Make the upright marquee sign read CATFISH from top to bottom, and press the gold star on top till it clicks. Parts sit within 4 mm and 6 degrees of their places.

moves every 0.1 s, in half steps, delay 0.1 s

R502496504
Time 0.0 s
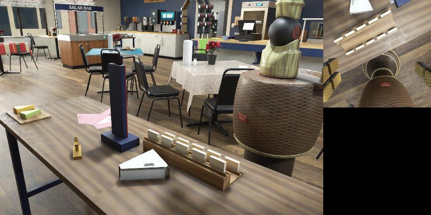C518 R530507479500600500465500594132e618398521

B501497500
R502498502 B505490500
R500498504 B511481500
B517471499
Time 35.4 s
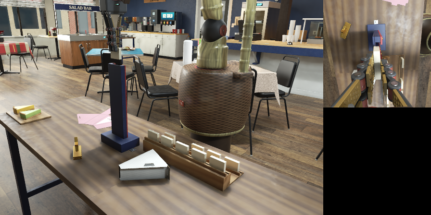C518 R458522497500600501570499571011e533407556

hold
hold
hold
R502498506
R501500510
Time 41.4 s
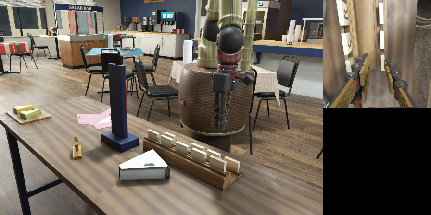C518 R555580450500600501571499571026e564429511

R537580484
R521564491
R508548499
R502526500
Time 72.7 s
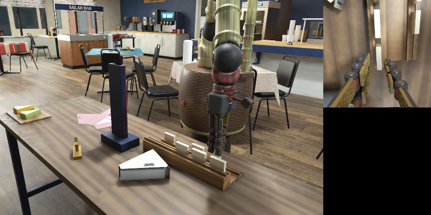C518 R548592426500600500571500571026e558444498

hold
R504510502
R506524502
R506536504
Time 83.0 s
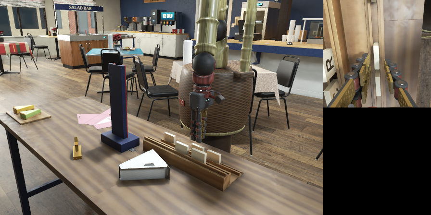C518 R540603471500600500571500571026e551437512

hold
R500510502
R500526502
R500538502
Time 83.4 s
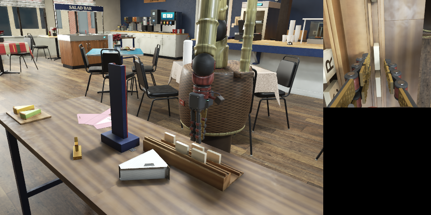C518 R540604471500600500571500571026e551438512

R500538502500498500488
R500532504
R500522504
R502510504
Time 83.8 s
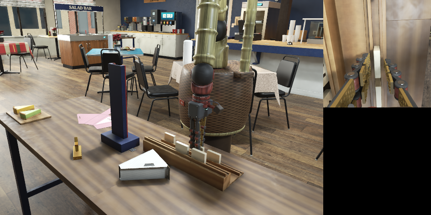C518 R540612471500600501570499571026e550444507

hold
hold
R500496502498500500485
hold
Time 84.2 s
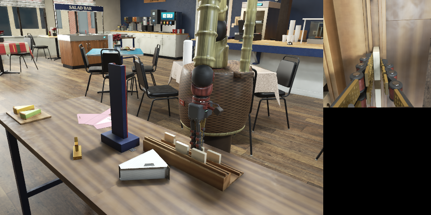C518 R540613471500600500570499571014e549446506

Re497498478
hold
hold
hold
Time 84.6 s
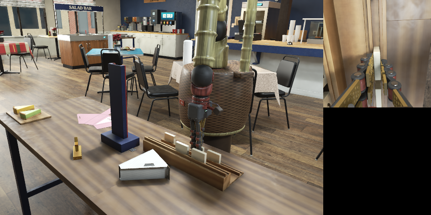C518 R540613471500600500570500571011e549445506

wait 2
R502478502
R500454502
R496424502
R492406505
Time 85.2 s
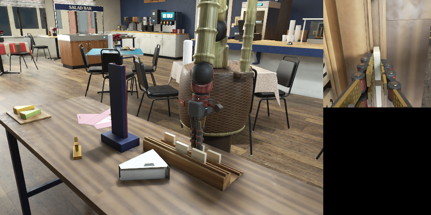C518 R540609471500600499570500571011e549442508

R479394509
R467394514
R453396517
R445400520
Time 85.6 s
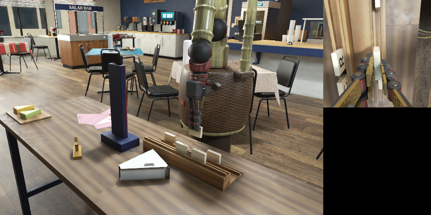C518 R536589472500600499570501571011e550427520

R438402522
R438404524
R438402522502502502500
R438402524
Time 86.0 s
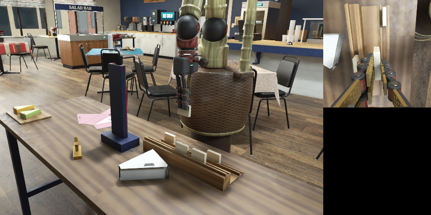C518 R523569476501600499570500571011e549416535

R438402524
R438404524
R438402522
R438402522
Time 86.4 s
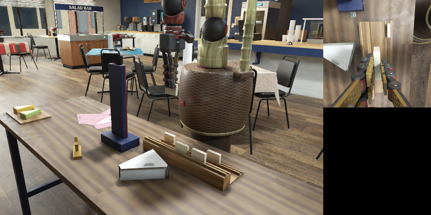C518 R511550481500600499571501571011e549408547

R436404524
R432410526
R422418527
R414428531
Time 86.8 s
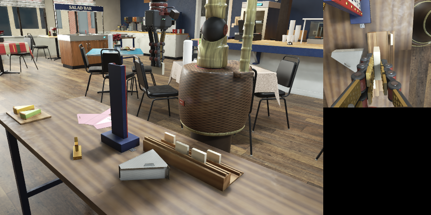C518 R498531485500600499571500571011e550404556

R406446534
R399460538
R397478539
R401490538
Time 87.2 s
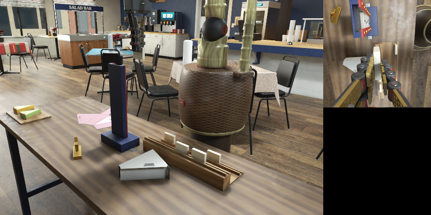C518 R478520491501600500571500571011e545403559

R418506533
R436516526
R465524516
R486526507
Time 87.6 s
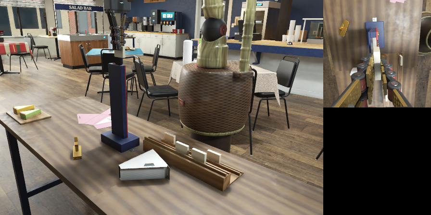C518 R460520498501600500571500571011e535406557

R498516504
hold
hold
hold
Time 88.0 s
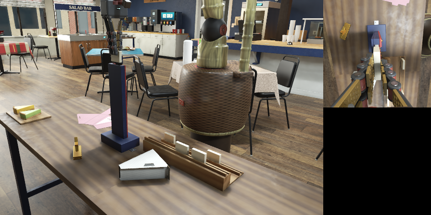C518 R458524498500600500571500571011e533408556

R502500502
R502504502
R502508502
R502510504
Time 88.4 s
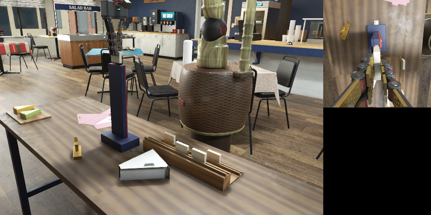C518 R458525498500600500571500571011e533408556

R502510504
R502508504
R502508502
R502508502
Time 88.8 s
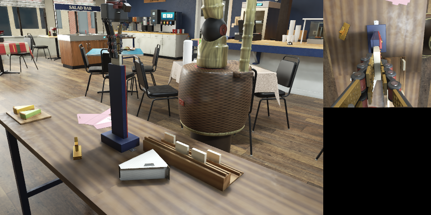C518 R458528498500600500571500571011e532409555

R502508502
R502508504
R502508504
R502504504
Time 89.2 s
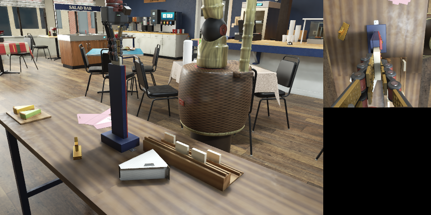C518 R458531498500600500571500571011e531409555

hold
hold
R502496502500500500510
R502496502500500500508
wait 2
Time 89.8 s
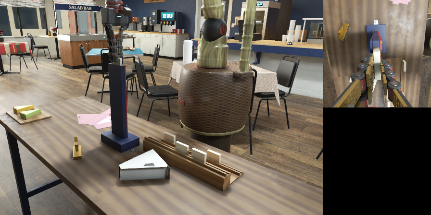C518 R458531498500600500571500571011e531410554

hold
hold
R502496502500500500508
R506484500
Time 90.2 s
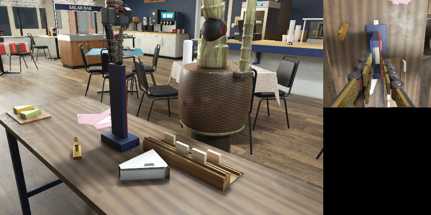C518 R458531498500600500571500571019e531410554

R510470497
R527468484
R546478469
R567492452
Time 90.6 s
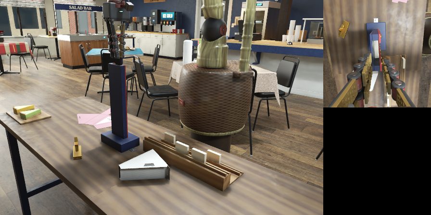C518 R462527496500600500571500571023e534408555

R580500441
R586510437
R588518438
R586528439
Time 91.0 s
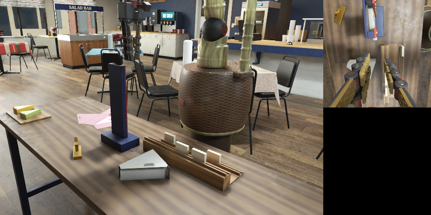C518 R478528483499600501571500571026e540407552

R582538441
R580550443
R576558445
R574562447
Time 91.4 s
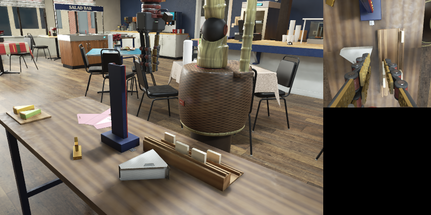C518 R493536472499600501571500571026e544409545

R569566450
R569568452
R569568450
R569568450
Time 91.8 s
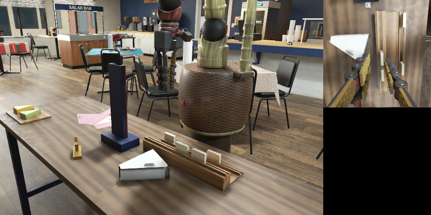C518 R510551459500600501571500571026e545415534

R569570450
R569568448
R569572452
R561576456
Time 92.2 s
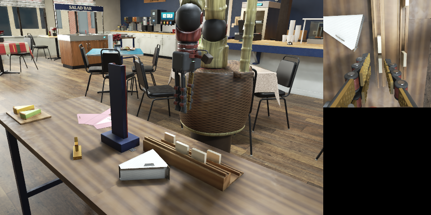C518 R524566448500600501571500571026e548423522

R553584461
R538582472
R525576484
R512558495
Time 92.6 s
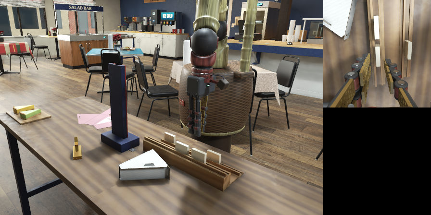C518 R534584441500600501571499571026e551434509

R506538498
R502518502
hold
hold
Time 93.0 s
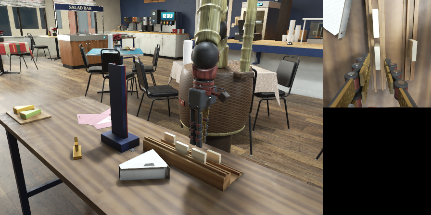C518 R535591440500600500571500571026e551440505

hold
R502512502
R502526502
R504538502
R502538500498500500488
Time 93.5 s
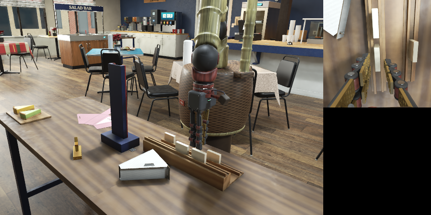C518 R535593440500600500571500571026e551442503

R502534502
R502522504
R502508504
Re495508482
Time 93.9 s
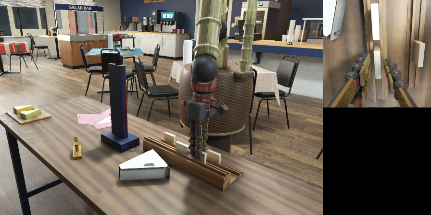C518 R536602440500600500571500571025e550447500

R500498502
R500498502500500500486
hold
hold
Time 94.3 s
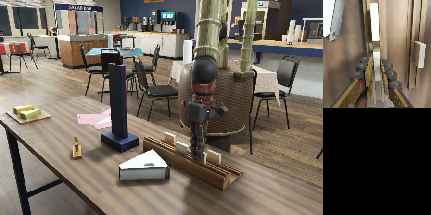C518 R536603440500600500571500571012e550447499

hold
hold
hold
hold
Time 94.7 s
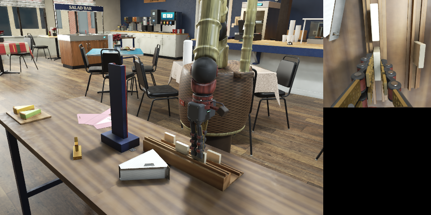C518 R536603440500600500571500571011e550447499

hold
R502476502
R500454502
R496424504
R491408513
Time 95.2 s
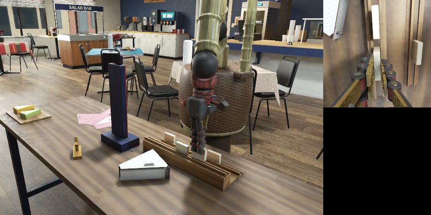C518 R535597440500600500571500571011e550444501

R477396521
R464398532
R451404539
R443410546
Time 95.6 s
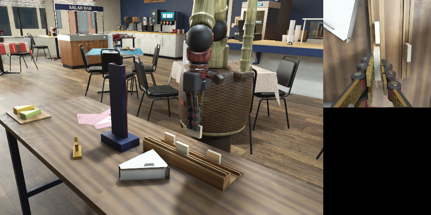C518 R530577444500600499571500571011e550431512

R439414550
R437416550
R437416550
R437416550
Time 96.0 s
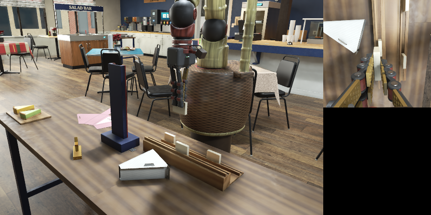C518 R517560454501600499571500571011e547420525

R439416552
R439416552
R437414550
R437416552
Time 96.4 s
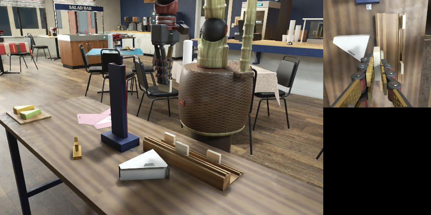C518 R506545463500600499571500571011e546412538

R435418552
R432424556
R426432559
R422442563
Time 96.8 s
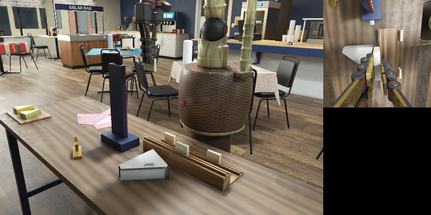C518 R490527474501600499571500571011e545407548

R418454565
R415468569
R413482569
R416492567
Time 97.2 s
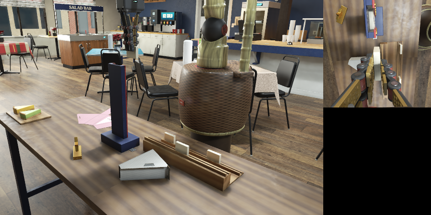C518 R473519487501600499571500571011e541405555

R430506558
R447518545
R470526528
R487526513
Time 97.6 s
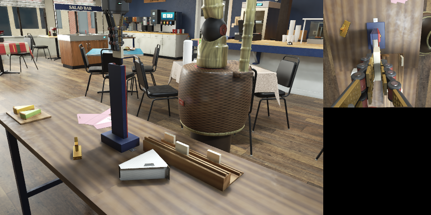C518 R459521498501600500571500571011e535407557

R500516506
hold
hold
hold
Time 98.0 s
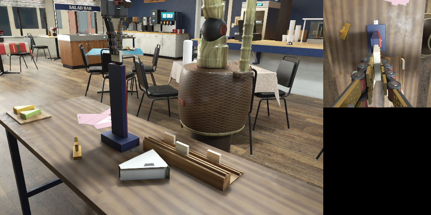C518 R458524498500600500571500571011e533408556

R500498504
R500502502
R500504502
R502506502
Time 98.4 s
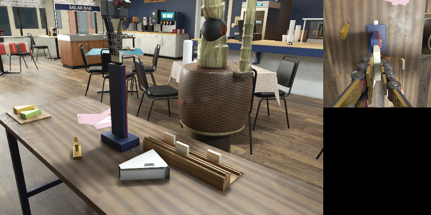C518 R458525499500600500571500571011e533408556

R502508502
R502510502
R502508502
R502508504
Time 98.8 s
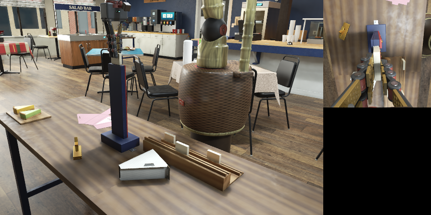C518 R458527498500600500571500571011e532409555

R502508504
R502508504
R502508502
R502508502
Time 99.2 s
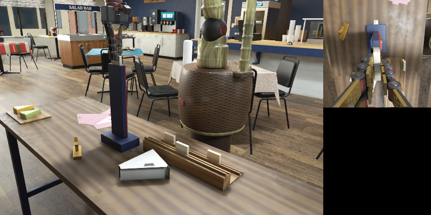C518 R458530498500600500571500571011e531409555

R502506502
R502502504
hold
hold
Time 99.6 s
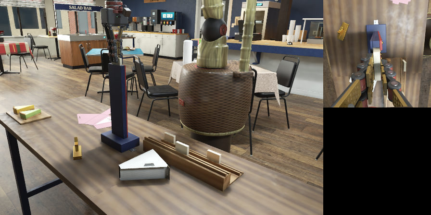C518 R458532498500600500571500571011e531410554

R502496502500500500510
R502496502500500500508
hold
hold
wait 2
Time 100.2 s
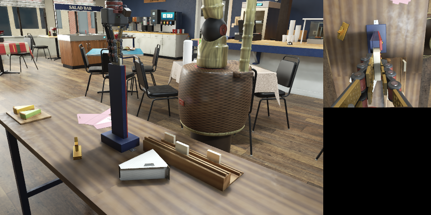C518 R458532498500600500571500571013e531410554

R500496504500500500508
R498488502
R494472500500500500520
R481466491500502500500
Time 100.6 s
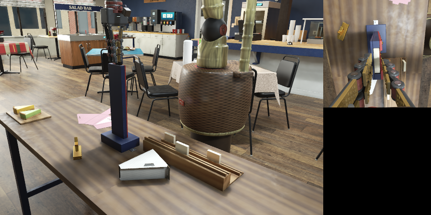C518 R458531498500600500571500571020e531410554

R463472480500504500500
R442490466500508500500
R421500455500512500500
R411514450500516500500
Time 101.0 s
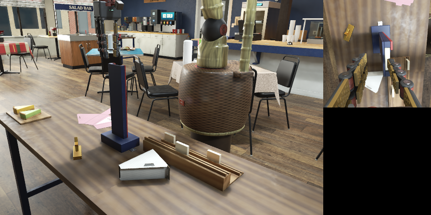C518 R450526494500600500573500569039e526412551

R413530452498518502500
R425550457498518502500
R438568466498518502500
R454584473500518502500
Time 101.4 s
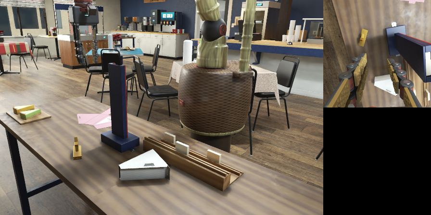C518 R434531484501600500580499560039e511424542

R467596482500518502500
R477604486498518502500
R481606491498518504500
R482606493498518504500
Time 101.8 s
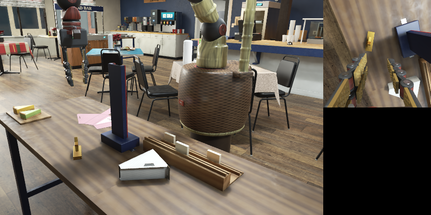C518 R424552478501600501588499548039e501438535

R484606493498518502500
R486606493498518502500
R488606495500514502500
R492596497500510502500
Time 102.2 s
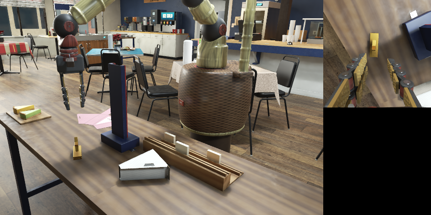C518 R420572476501600500592499538039e494452530

R496584498
R500562500
R502542502
R502520502
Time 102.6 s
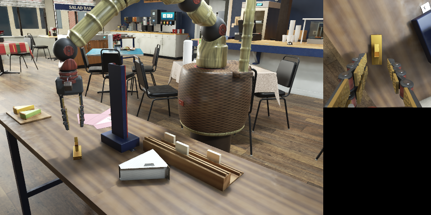C518 R418594475501600501595499532039e489464526

hold
hold
hold
hold
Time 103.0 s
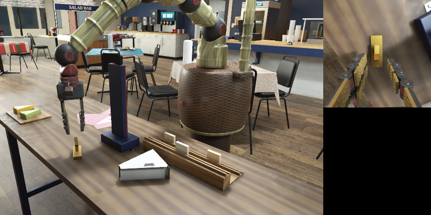C518 R418597475500600500595500532039e489466526

R500514502
R500532502500502500500
R502552502500504500500
R502558500
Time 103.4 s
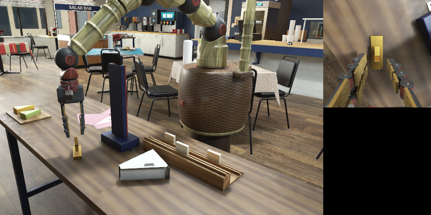C518 R418600475500600500595500532039e488469525

R504560502
R502556502498502500478
R502544504
R502530504
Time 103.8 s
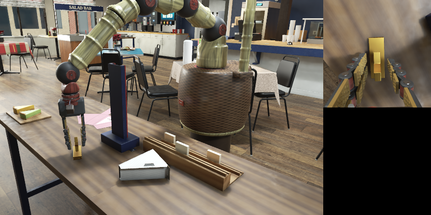C518 R418614475501600500595499530039e485478524

R502512502
hold
hold
R502496504500500500478
